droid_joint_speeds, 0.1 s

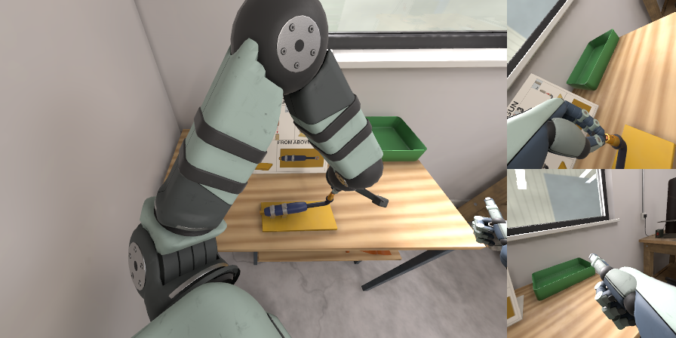R joints 112 45 52 103 -1 7 -9, 597 -66 1069, 9 86 -51, 100 -6 7, 0, tips 55 80 67, 19 34 50, 5 31 48, -10 29 45. L joints 147 3 26 121 41 3 34, 497 173 1015, 2 0 -100, -89 -45 -1, 0, tips 12 -34 104, 19 -40 103, 6 -50 106, -8 -36 47. Torso joints 756. Base. Head 52 49. Camera 105 57 1487, 41 52 -75, 78 -62 -1

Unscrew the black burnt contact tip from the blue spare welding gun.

[0.00, 0.01, 0.00, 0.00, -0.01, -0.01, -0.01, 1.00, 0.000, 0.000, 0.000, 0.000, 0.000, 0.000, 0.000, 0.000, 0.000, 0.000, 0.000, 0.000, 0.01, -0.02, 0.01, -0.01, 0.01, -0.02, 0.01, 1.00, 0.000, 0.000, 0.000, 0.000, 0.000, 0.000, 0.000, 0.000, 0.000, 0.000, 0.000, 0.000, 0.000, 0.000, 0.000, 0.00, 0.00, 0.00]
